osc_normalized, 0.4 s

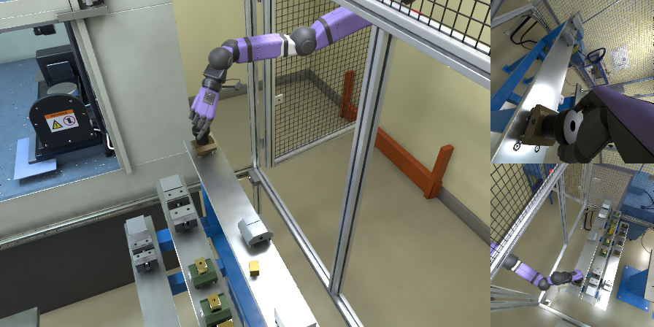R 759 43 259, 40 -18 -90, 38 93 -2, 32, tips 11 9 123, 15 80 123, 7 32 70, -8 29 64, -18 31 56. Base. Camera 965 1078 1006, -24 -72 -65, -93 36 -5

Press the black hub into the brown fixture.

[-0.016, 0.010, 0.093, 0.008, 0.002, -0.013, -0.05, 0.017, -0.085, -0.009, -0.001, 0.082, -0.010, 0.000, 0.009, 0.059, 0.001, 0.006, 0.042, 0.001, -0.003, 0.040, 0.000, 0.000, 0.000]
